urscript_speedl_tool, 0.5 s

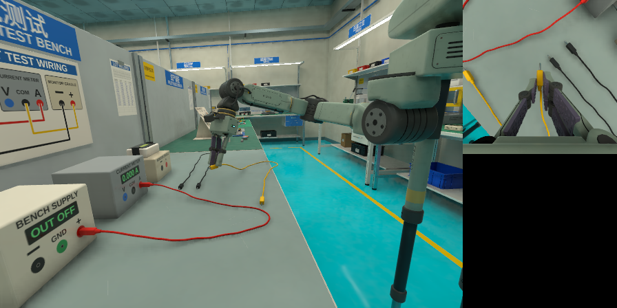R -57 178 692, -24 93 -26, -73 0 69, 11. Base. Camera 265, -1 22 98, 100 5 0

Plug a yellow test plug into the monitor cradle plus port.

speedl(in_tool([-0.033, 0.205, -0.007, -0.24, -0.01, 0.65]), a=5)
rq_move(254)
set_base([0.000, 0.000, 0.000])
